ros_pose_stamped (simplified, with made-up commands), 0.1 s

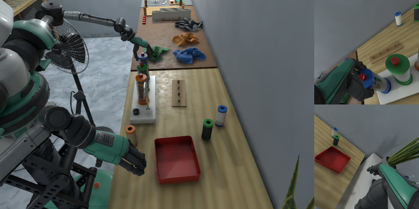R 420 -251 304, 0 0 -100, 100 0 0, 96, tips 15 -12 123, 21 106 124, 4 106 125, -13 107 122, -28 104 102. L 434 519 186, -2 0 -100, -99 -10 1, 49, tips 14 -15 124, 21 -80 125, 3 -78 125, -12 -72 122, -28 -74 109. Base. Camera 542 -583 806, -3 75 -66, 100 0 -4
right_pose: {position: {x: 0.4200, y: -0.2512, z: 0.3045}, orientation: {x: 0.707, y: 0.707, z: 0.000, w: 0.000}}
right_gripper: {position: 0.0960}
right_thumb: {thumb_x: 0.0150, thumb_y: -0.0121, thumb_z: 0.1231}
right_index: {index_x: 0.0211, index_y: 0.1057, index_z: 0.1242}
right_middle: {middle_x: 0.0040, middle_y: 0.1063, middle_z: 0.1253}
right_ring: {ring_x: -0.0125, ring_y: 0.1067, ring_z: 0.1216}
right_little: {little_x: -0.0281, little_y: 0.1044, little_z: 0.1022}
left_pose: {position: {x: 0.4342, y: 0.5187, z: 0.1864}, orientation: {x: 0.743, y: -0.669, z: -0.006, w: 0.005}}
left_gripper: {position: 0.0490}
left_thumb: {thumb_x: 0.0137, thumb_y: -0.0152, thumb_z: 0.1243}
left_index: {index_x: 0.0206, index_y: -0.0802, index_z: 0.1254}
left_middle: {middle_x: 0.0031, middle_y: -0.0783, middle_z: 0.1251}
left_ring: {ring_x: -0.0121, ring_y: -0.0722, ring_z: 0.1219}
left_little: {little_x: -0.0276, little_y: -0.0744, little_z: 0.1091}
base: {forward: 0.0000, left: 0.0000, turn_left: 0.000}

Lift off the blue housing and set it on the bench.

right_pose: {position: {x: 0.4211, y: -0.2513, z: 0.3041}, orientation: {x: 0.707, y: 0.707, z: 0.000, w: 0.000}}
right_thumb: {thumb_x: 0.0149, thumb_y: -0.0120, thumb_z: 0.1231}
left_pose: {position: {x: 0.4354, y: 0.5160, z: 0.1840}, orientation: {x: 0.853, y: -0.522, z: -0.007, w: 0.005}}
left_gripper: {position: 0.0341}
left_thumb: {thumb_x: 0.0207, thumb_y: -0.0476, thumb_z: 0.1159}
left_index: {index_x: 0.0202, index_y: -0.0601, index_z: 0.1219}
left_middle: {middle_x: 0.0036, middle_y: -0.0682, middle_z: 0.1231}
left_ring: {ring_x: -0.0121, ring_y: -0.0721, ring_z: 0.1219}
left_little: {little_x: -0.0276, little_y: -0.0744, little_z: 0.1090}
base: {forward: 0.0001, left: 0.0000, turn_left: 0.000}
